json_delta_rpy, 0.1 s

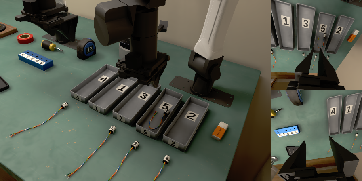R 247 -87 153, 3 3 -100, -2 100 3, 75. L 247 213 109, 1 9 -100, 1 100 9, 19. Camera 672 405 450, -68 -38 -62, -52 85 4

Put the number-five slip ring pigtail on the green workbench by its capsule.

{"left": {"position": {"x": -6.3, "y": 8.6, "z": -11.5}, "rotation": {"roll": 0.9, "pitch": 0.2, "yaw": 0.0}}}
